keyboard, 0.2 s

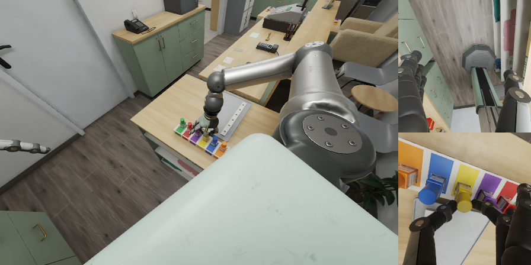R 40 610 392, -8 100 1, -98 -8 18, 19, tips 0 -20 144, 23 86 142, 0 17 146, -23 80 144. L -481 324 108, 0 100 0, 79 0 62, 126, tips 0 76 145, 23 -74 147, 0 -74 147, -23 -74 147. Base. Head -38 57. Camera 1578, 0 84 54, 100 0 0

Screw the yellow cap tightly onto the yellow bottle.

R> thumb 0 -4 1 middle 0 4 1 ring 0 1 0
